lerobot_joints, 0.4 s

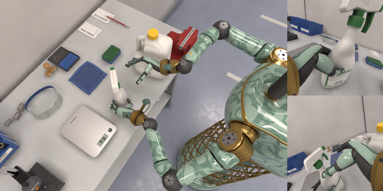R joints 95 8 82 94 -160 -62 166, 513 113 246, 45 81 -38, 87 -49 0, 78, tips 13 -7 104, 17 83 106, 3 86 105. L joints 41 56 122 105 7 41 -46, 528 193 103, 58 -62 -53, -73 -68 -1, 49, tips 14 -14 105, 18 -77 107, 3 -76 106. Torso joints 774. Camera 219 460 969, 26 -36 -90, -83 -55 -2
{"right_j1.pos": 95.5, "right_j2.pos": 8.1, "right_j3.pos": 81.7, "right_j4.pos": 93.6, "right_j5.pos": -159.6, "right_j6.pos": -62.0, "right_j7.pos": 166.0, "right_grip.pos": 97, "right_thumb_x.pos": 12.6, "right_thumb_y.pos": -6.5, "right_thumb_z.pos": 104.4, "right_index_x.pos": 17.5, "right_index_y.pos": 83.4, "right_index_z.pos": 106.0, "right_middle_x.pos": 3.4, "right_middle_y.pos": 85.6, "right_middle_z.pos": 105.3, "left_j1.pos": 41.1, "left_j2.pos": 55.5, "left_j3.pos": 122.5, "left_j4.pos": 104.6, "left_j5.pos": 7.0, "left_j6.pos": 41.3, "left_j7.pos": -45.9, "left_grip.pos": 61, "left_thumb_x.pos": 14.2, "left_thumb_y.pos": -14.4, "left_thumb_z.pos": 104.6, "left_index_x.pos": 17.5, "left_index_y.pos": -76.6, "left_index_z.pos": 106.9, "left_middle_x.pos": 2.5, "left_middle_y.pos": -75.7, "left_middle_z.pos": 105.5, "t1.pos": 773.6}

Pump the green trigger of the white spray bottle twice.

{"right_j1.pos": 95.3, "right_j2.pos": 7.7, "right_j3.pos": 81.6, "right_j4.pos": 92.7, "right_j5.pos": -159.6, "right_j6.pos": -61.5, "right_j7.pos": 165.8, "right_grip.pos": 98, "right_thumb_x.pos": 12.7, "right_thumb_y.pos": -6.7, "right_thumb_z.pos": 104.7, "right_index_x.pos": 17.5, "right_index_y.pos": 86.1, "right_index_z.pos": 105.1, "right_middle_x.pos": 3.4, "right_middle_y.pos": 85.8, "right_middle_z.pos": 105.3, "left_j1.pos": 41.2, "left_j2.pos": 55.2, "left_j3.pos": 122.2, "left_j4.pos": 103.7, "left_j5.pos": 7.2, "left_j6.pos": 40.7, "left_j7.pos": -46.2, "left_grip.pos": 42, "left_thumb_x.pos": 16.8, "left_thumb_y.pos": -41.2, "left_thumb_z.pos": 97.3, "left_index_x.pos": 16.6, "left_index_y.pos": -64.1, "left_index_z.pos": 108.4, "left_middle_x.pos": 3.4, "left_middle_y.pos": -61.1, "left_middle_z.pos": 103.5, "t1.pos": 773.5}
